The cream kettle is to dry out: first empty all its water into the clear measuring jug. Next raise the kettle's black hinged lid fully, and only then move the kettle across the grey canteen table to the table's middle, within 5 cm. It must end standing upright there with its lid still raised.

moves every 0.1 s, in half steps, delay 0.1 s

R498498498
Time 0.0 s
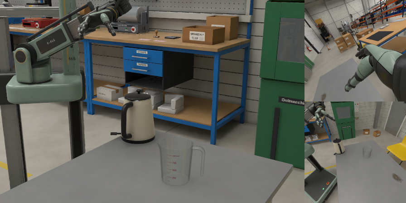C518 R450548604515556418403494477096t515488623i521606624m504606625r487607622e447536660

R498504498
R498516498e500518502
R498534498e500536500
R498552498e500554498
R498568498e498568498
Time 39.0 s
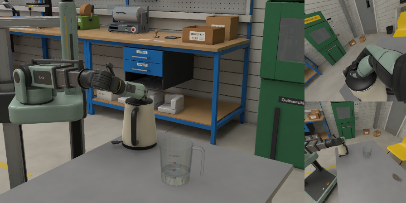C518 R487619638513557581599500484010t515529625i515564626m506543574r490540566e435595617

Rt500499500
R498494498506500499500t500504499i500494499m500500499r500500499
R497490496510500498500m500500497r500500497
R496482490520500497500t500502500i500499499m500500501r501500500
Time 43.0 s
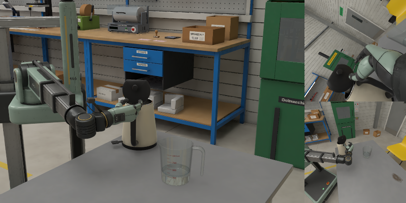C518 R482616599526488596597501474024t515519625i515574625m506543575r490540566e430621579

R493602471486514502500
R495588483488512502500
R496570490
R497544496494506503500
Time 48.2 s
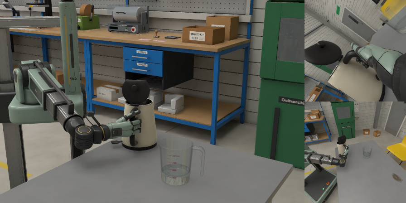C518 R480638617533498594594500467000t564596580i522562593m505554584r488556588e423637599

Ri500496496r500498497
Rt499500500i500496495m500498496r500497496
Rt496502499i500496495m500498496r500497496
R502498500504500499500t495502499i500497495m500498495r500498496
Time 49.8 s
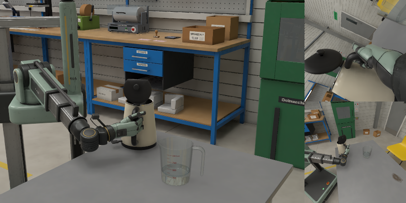C518 R485634618533480592594507467000t559598579i522547579m505544569r488550572e427639601

R498446500i500499495m500500496r500500497
R498442500t497501500i500499495m500500496r500500497
R498438500i500499495m500500496r500500497
R498450500i500499495m501500496r500500497
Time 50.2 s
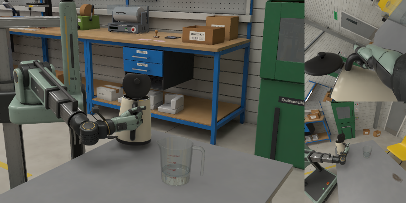C518 R485627618533480592594507467000t555600578i522544577m505543567r488548570e427634601

R498466500i500499494m501501495r500500497
Rm500501496r500500497
Ri501499494m500501496r500500497
Rm500501496r500500497
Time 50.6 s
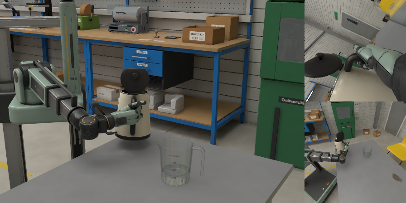C518 R485623618533480592594507467000t554600578i521542575m505542565r488547569e427629601

Ri501500494m500501496r500500497
Ri500500494m500501496r500500497
R491494483504504501500m500501496r500500496
R480494463504508501500i500500495m500501496
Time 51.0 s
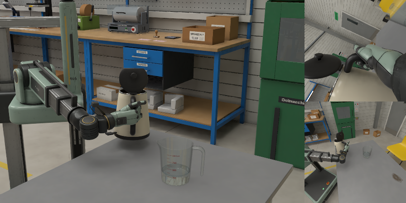C518 R485623618533480592594507467000t554600578i522540573m505541564r488546568e427629601

R466492430504516501500i500500495m500501496
R454490404504522499500i500500494m501501496r500500496
R446490381504528499500m501501495
R444490367504530499500i501500494
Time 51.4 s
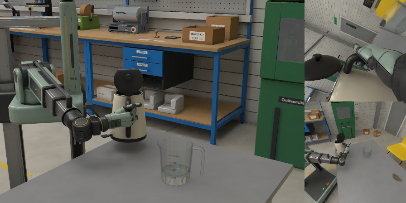C518 R481622608541479589591507460000t554600578i521538571m505540562r488545566e422629597

R443490359502532502500r500500496
R446490357502534502500i500500494m500501496
R450490354502534502500m500501496
R454492353504536499500m500501495r500501496
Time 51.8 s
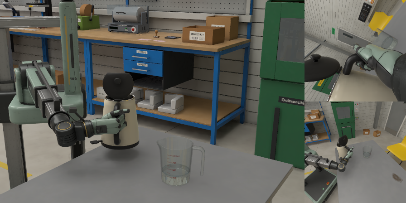C518 R473621587555479581583507445000t554600578i522537569m505539560r488543565e413629585

R460492351504534499500t502499500i501500494r500501496
R466492350504536499500t505498501
R474492348504536499500t507497501m500502495r500501496
R482494349504536499500t508497501i500501494
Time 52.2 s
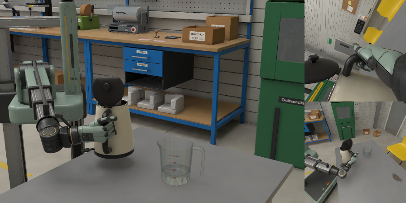C518 R468621564568478570573506431000t558599579i522535567m505538558r488542564e406629573

R492496349504536499500r500501496
R502496348504536499500
R512498350504536499500r500501496
R521502351504536499500
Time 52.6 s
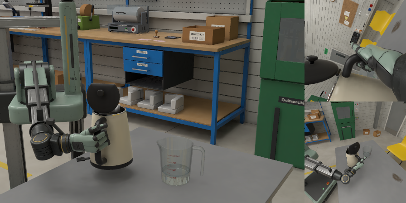C518 R467621541579478557559506420000t565596579i522534565m505537557r488541562e403630560

R527508352504534499500r500501496
R529512354504534499500
R528522362504532501500
R526528372504532501500r500502496
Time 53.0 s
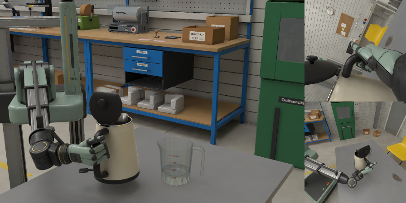C518 R471623518588477542545505411000t565596579i522534565m505537556r488540561e407632547

R523536393504526501500
R519538416504522499500
R512536439504516499500
R507534458504512499500
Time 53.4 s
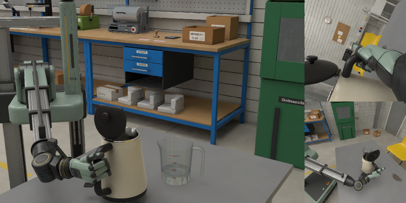C518 R475629501593477530532506406000t565596579i522534565m505537556r488540561e411637537

R504528475
R504524485
R503516491
R501510496506502499500
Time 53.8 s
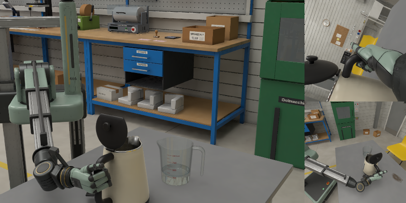C518 R476634497594477527529506404000t565596579i522534565m505537556r488540561e413642534

R500506498
Rr500502496
hold
hold
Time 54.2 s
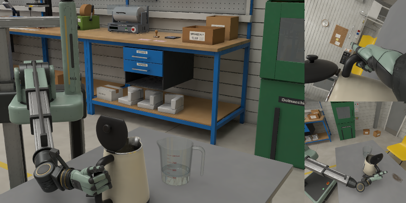C518 R476635496594477526528507404000t565596579i522534565m505537556r488540561e413643533

R500496500502500500500
hold
hold
hold
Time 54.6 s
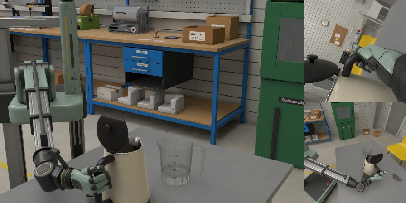C518 R476635496594478526528507404000t565596579i522534565m505537556r488540561e413642533

R500496500502500500500
hold
hold
hold
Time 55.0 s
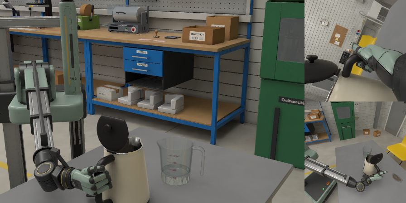C518 R476635497594478526528507404000t565596579i522534565m505537556r488540561e414642533

hold
R498498500500500500500i500501498m500501500r500501499
Ri500509517m500504522r500505518
Ri501530535m500523544r500523537
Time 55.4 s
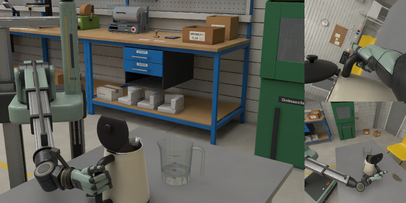C518 R476635497594478526528507404000t565596579i522534566m505536558r488539562e414642533

Ri501541535m500545549r499536540
Ri502539521m500543531r498535525
Ri501519507m500523511r499519508
Ri500508501m500510502r500507502
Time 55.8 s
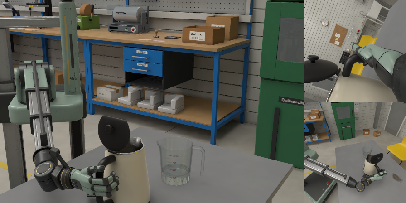C518 R476635496594478526528507404000t565596579i523577604m505579610r487575605e413642533

Ri500502500
R495500497500500498500m500503500
R490502487
R479504473
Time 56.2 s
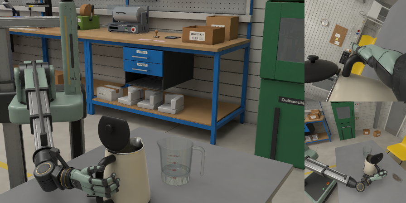C518 R476635496594478526528507404000t565596579i523580605m505584611r487579606e413642533

R467500457498500502500
R452492439495500509500
R437478423489500522500
R429464414485500533500
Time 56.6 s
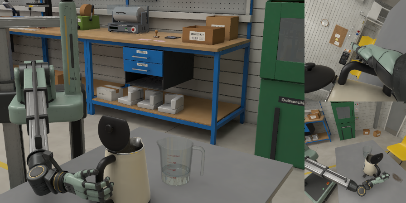C518 R471635490594480526528506404000t565596579i523580605m505584611r487579606e410642528

R428452418482502541500
R436446429481502546500
R444446444481502544500
R456452456482500539500
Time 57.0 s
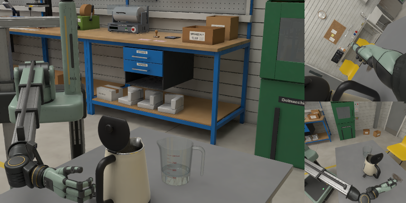C518 R462629478596502527527503404000t565596579i523580605m505584611r487579606e401630516

R467462469487500531500
R478472479489500522500
R488482490494500513500
hold
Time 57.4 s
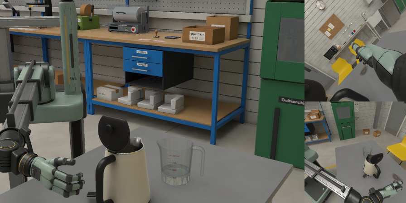C518 R457625473595519526527500404000t565596579i523580605m505584611r487579606e396618511

hold
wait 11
R500498502
hold
hold
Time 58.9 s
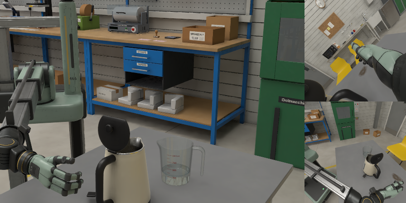C518 R456624473594521526527500404000t565596579i523580605m505584611r487579606e395616511

R500498500
hold
hold
hold
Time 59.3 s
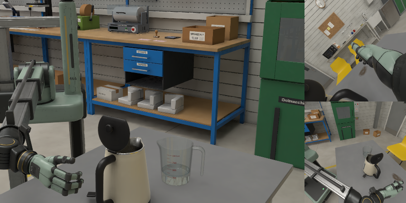C518 R456624473594521526527500404000t565596579i523580605m505584611r487579606e396616511

hold
hold
hold
hold
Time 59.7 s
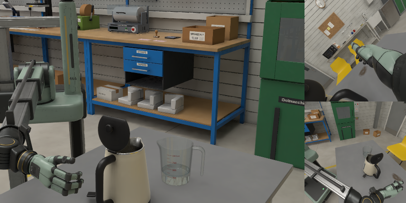C518 R457624473594521526527500404000t565596579i523580605m505584611r487579606e396616511

done
